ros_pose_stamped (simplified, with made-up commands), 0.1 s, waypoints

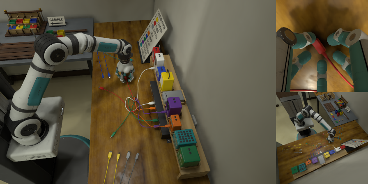R 540 369 19, 0 1 -100, 13 -99 -1, 41, tips 0 -30 148, 26 -9 146, 16 22 147, -16 23 146, -26 -8 146. Base. Camera 509 -464 906, 8 62 -78, 99 -12 1
pose: {position: {x: 0.5401, y: 0.3691, z: 0.0188}, orientation: {x: -0.998, y: -0.066, z: -0.001, w: 0.006}}
gripper: {position: 0.0410}
thumb: {thumb_x: 0.0000, thumb_y: -0.0302, thumb_z: 0.1477}
index: {index_x: 0.0261, index_y: -0.0085, index_z: 0.1462}
middle: {middle_x: 0.0161, middle_y: 0.0222, middle_z: 0.1466}
ring: {ring_x: -0.0164, ring_y: 0.0225, ring_z: 0.1465}
little: {little_x: -0.0258, little_y: -0.0085, little_z: 0.1464}
base: {forward: 0.0000, left: 0.0000, turn_left: 0.000}

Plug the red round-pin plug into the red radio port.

pose: {position: {x: 0.5396, y: 0.3693, z: 0.0289}, orientation: {x: -0.998, y: -0.066, z: -0.002, w: 0.002}}
gripper: {position: 0.0417}
thumb: {thumb_x: 0.0000, thumb_y: -0.0325, thumb_z: 0.1487}
index: {index_x: 0.0264, index_y: -0.0089, index_z: 0.1461}
middle: {middle_x: 0.0155, middle_y: 0.0223, middle_z: 0.1465}
ring: {ring_x: -0.0165, ring_y: 0.0226, ring_z: 0.1464}
little: {little_x: -0.0265, little_y: -0.0087, little_z: 0.1472}
base: {forward: 0.0000, left: 0.0001, turn_left: 0.000}
